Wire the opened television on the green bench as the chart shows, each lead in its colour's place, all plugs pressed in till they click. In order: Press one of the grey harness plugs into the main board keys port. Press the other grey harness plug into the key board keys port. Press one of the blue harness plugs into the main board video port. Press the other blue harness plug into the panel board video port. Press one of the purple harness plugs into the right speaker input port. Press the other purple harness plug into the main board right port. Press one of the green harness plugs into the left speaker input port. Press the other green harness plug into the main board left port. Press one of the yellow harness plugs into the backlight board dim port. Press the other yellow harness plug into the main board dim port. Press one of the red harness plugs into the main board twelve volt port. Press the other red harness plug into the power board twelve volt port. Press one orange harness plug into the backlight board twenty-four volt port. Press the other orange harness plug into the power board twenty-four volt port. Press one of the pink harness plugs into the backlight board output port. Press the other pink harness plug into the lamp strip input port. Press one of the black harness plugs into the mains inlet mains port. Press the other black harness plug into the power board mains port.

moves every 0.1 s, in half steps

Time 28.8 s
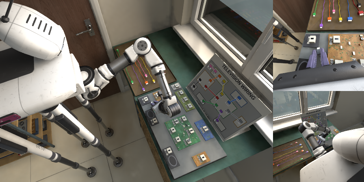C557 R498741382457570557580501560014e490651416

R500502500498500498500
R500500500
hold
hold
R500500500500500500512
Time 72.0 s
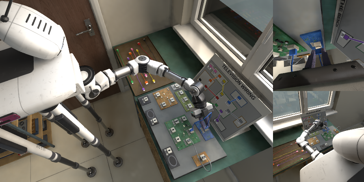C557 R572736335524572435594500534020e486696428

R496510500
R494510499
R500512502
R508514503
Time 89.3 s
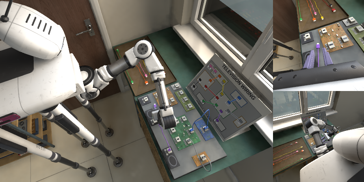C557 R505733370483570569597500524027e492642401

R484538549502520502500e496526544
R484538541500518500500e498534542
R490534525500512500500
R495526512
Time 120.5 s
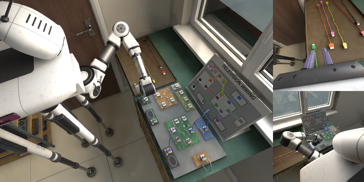C557 R478737419474570567593500536027e460647448

R474524520502496502500
R467530527
R465534529502496500500
R468532523502496500500
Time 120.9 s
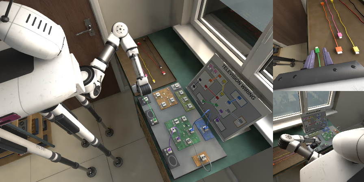C557 R471744424472569567592500539027e457650451

R478528516
R491524507500498500500e504512500
R498520502
R500512500
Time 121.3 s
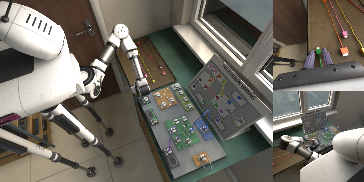C557 R469749426471569567592500540027e457653452

hold
R500502500
hold
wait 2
R500500502500500500473
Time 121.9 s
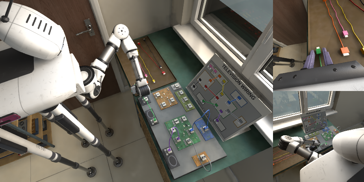C557 R469749426471569567592500540027e457654452

hold
hold
hold
hold
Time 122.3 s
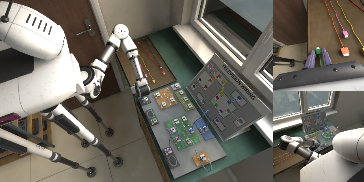C557 R469749426471569567592500540016e457654452

hold
hold
hold
R500492500498502500500
R500480498496502498500
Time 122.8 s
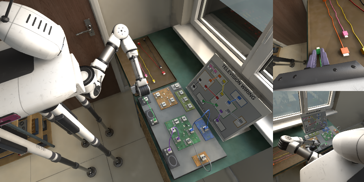C557 R469749426471569566592500540014e456653452

R502460496490500495500
R505444490482500494500
R512434479475500492500e419474525
R521430468471500489500e417488529
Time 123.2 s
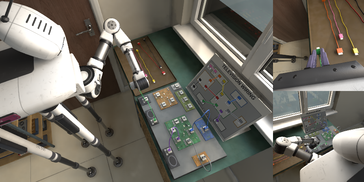C557 R470737423475578557592500539014e444645455

R528434454467500487500
R535440443467500487500
R540452435465500487500
R544466432465500487500
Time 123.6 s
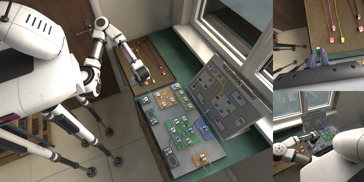C557 R477724412484592536592501539014e434644458

R547482428465500487500e509526507
R549494422465502487500e522532506
R551498420465502487500e528540506
R551500418465500487500e532544507
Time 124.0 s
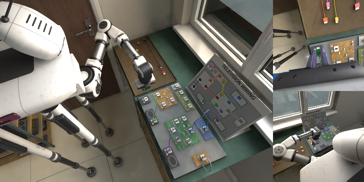C557 R488722395493599512593502538014e438651460

R551502418465500485500e532548505
R551502418465500485500e532550503
R551502420465502485500e532552499
R551502420465502487500e532554499
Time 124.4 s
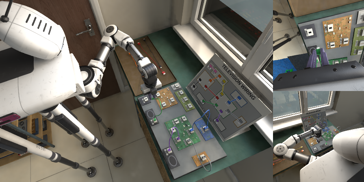C557 R499722378504599487593501537014e445661460

R549502420465500487500e530558499
R549502418465500485500e533560493
R551504418465500485500e531560493
R551504420465500487500e533564487
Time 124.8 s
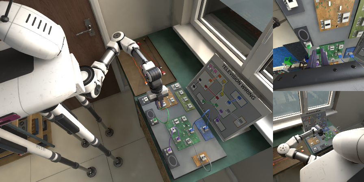C557 R510722360514591462593501536014e453673458

R551506420465502487500e531564485
R551508420465502485500
R547512426467500485500
R540514435471500487500
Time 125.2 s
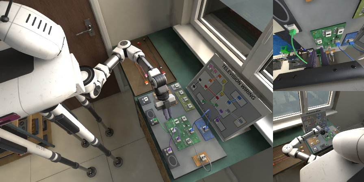C557 R521723344522577440594501535014e460688454

R528512452479500492500
R519510470486500495500e509528489
R509506485
hold
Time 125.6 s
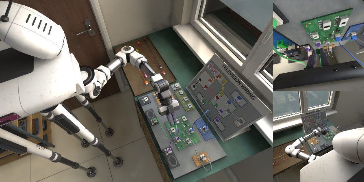C557 R526725336525569432594501535014e462695451

R500502500
hold
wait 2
R500514500
R498530500502500502500
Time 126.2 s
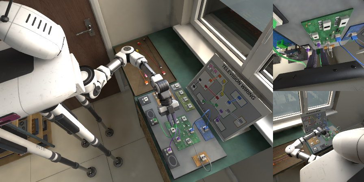C557 R526726336525569432594501535014e462695451

R498542500504500502500
R498542500506500503500
R498532500
R500520500
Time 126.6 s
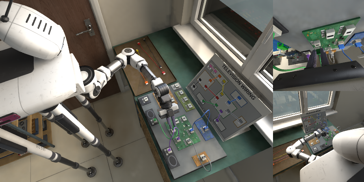C557 R525735336523572434594501535014e462699450

R500514500
R498510500
R494510499e500496500
R494510497
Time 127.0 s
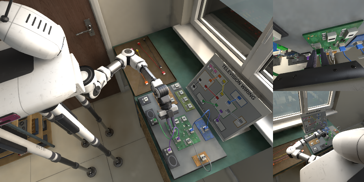C557 R525737336524571434594501535014e462699450

R502510500
R508512503
R506514503
R500514500
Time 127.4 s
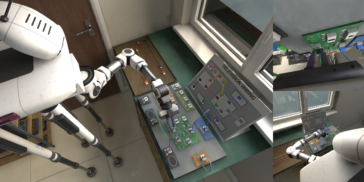C557 R525737336523571433594501534014e462700450

hold
R498512500
hold
hold
R500514500
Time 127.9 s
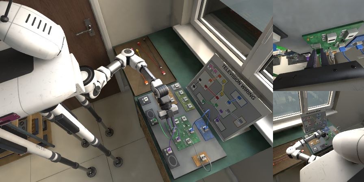C557 R525737336524570433594501535014e461700451

R500518500
R500520500
R500518500
R500516500
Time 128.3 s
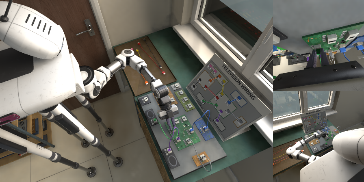C557 R525738336524570433594501535014e461701450

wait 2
R500510500
R500504500504500502513
R498502500
hold
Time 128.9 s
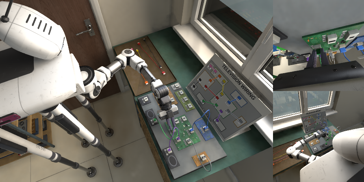C557 R525738336524571434594501535014e462700450

hold
hold
hold
hold
hold
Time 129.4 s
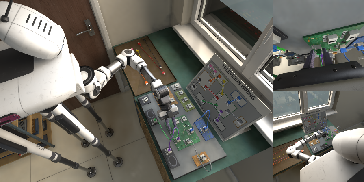C557 R525738336524571434594501535027e462700450

R499492506
R497484514
R496472526
R499462534
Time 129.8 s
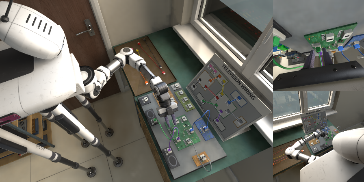C557 R524734340524571434594501535027e460699452

R510454545
R521454552e480476516
R524460564e476480516
R518466572500502500500e466492519
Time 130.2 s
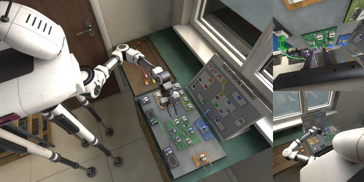C557 R528724353524572434594501535027e454694456

R501474582e450500524
R484480589e433504528
R472488594e423508527
R467492595e422510523
